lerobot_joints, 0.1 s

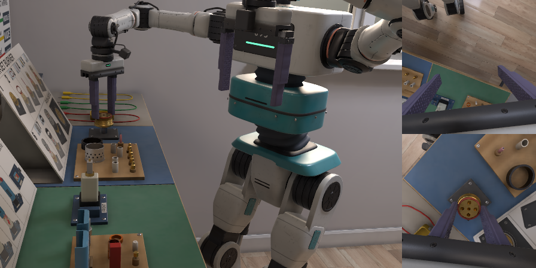R joints 94 72 -96 109 -89 88 -63, 411 -369 924, -2 0 -100, 99 16 -2, 51. L joints 118 45 -92 97 112 -105 55, 439 221 1125, 0 0 -100, 0 100 0, 128. Torso joints 369. Base. Camera 1123 788 1323, -67 -68 -32, -73 68 8
{"right_j1.pos": 93.5, "right_j2.pos": 72.1, "right_j3.pos": -96.2, "right_j4.pos": 108.5, "right_j5.pos": -89.2, "right_j6.pos": 88.1, "right_j7.pos": -62.7, "right_grip.pos": 40, "left_j1.pos": 117.5, "left_j2.pos": 44.9, "left_j3.pos": -92.0, "left_j4.pos": 97.2, "left_j5.pos": 112.0, "left_j6.pos": -104.5, "left_j7.pos": 54.9, "left_grip.pos": 100, "t1.pos": 368.9, "forward.pos": 0.0, "left.pos": 0.0, "turn_left.pos": 0.0}

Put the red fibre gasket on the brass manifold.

{"right_j1.pos": 93.0, "right_j2.pos": 72.4, "right_j3.pos": -96.4, "right_j4.pos": 109.1, "right_j5.pos": -90.0, "right_j6.pos": 87.2, "right_j7.pos": -62.4, "right_grip.pos": 32, "left_j1.pos": 117.5, "left_j2.pos": 44.9, "left_j3.pos": -92.1, "left_j4.pos": 97.2, "left_j5.pos": 111.9, "left_j6.pos": -104.5, "left_j7.pos": 54.9, "left_grip.pos": 100, "t1.pos": 368.9, "forward.pos": 0.0, "left.pos": 0.0, "turn_left.pos": 0.0}
